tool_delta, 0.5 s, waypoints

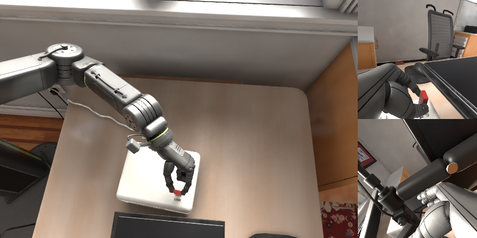R -489 366 -216, 41 29 86, 87 14 -47, 81, tips 13 -10 103, 18 89 104, 3 90 105, -11 90 102, -24 88 86. L -18 626 72, -8 67 -74, -98 9 19, 7, tips 12 -25 105, 13 -52 106, 6 -37 56, -8 -35 50, -18 -34 45. Camera 781, -2 93 38, 100 3 0

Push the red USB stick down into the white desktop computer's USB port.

R500500500 L497501503500500500493t501494499i501506499m500500500r500500501l500500500
